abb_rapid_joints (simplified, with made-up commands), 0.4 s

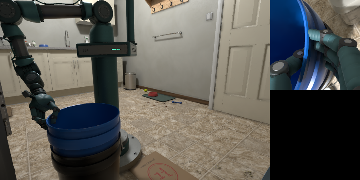R joints 49 91 106 -49 -2 18, 445 -105 453, 47 61 -63, 38 -79 -48, 5, tips 0 -12 143, 35 -4 141, 12 4 145, -12 20 146, -35 26 147. Camera 985 347 724, -97 -14 -22, -14 99 -2
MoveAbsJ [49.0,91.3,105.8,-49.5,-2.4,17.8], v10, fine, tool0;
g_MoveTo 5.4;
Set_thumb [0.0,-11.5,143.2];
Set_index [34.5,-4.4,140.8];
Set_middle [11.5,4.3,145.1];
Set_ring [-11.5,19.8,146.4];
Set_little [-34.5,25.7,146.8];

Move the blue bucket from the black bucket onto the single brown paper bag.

MoveAbsJ [49.6,85.1,112.0,-50.3,-0.6,18.6], v150, fine, tool0;
g_MoveTo 0.0;
Set_thumb [0.0,23.3,118.6];
Set_index [34.5,-6.7,139.7];
Set_middle [11.5,-8.4,138.9];
Set_ring [-11.5,-0.5,138.3];
Set_little [-34.5,4.3,139.7];
